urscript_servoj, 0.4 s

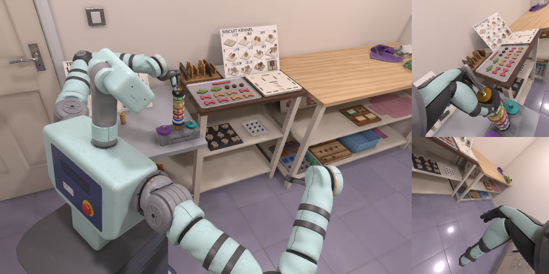R joints -10 84 41 109 110 -89 39, 430 -499 267, 0 0 -100, 100 0 0, 81, tips 13 -10 103, 18 89 104, 3 90 105. L joints 93 73 -65 115 90 -99 139, 577 205 291, 23 -28 -93, -81 -59 -2, 26, tips 13 -13 104, 13 -67 106, 6 -37 62. Torso joints 188. Base. Camera -212 -526 942, 62 43 -65, 62 -78 8
servoj([-0.1735, 1.4589, 0.7241, 1.8968, 1.9202, -1.5620, 0.6791]) # right
rq_move(0) # right
set_thumb([0.013, -0.010, 0.103]) # right
set_index([0.018, 0.089, 0.104]) # right
set_middle([0.003, 0.090, 0.105]) # right
servoj([1.6216, 1.2706, -1.1312, 2.0040, 1.5736, -1.7254, 2.4241]) # left
rq_move(172) # left
set_thumb([0.013, -0.013, 0.104]) # left
set_index([0.013, -0.067, 0.106]) # left
set_middle([0.006, -0.037, 0.062]) # left
set_torso([0.188])
set_base([0.000, 0.000, 0.0000])

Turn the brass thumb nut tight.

servoj([-0.1744, 1.4579, 0.7263, 1.8981, 1.9209, -1.5631, 0.6797]) # right
servoj([1.6956, 1.2200, -1.2030, 1.9917, 1.6454, -1.9053, 2.6968]) # left
rq_move(171) # left
set_thumb([0.013, -0.012, 0.104]) # left
set_base([0.000, 0.000, 0.0002])
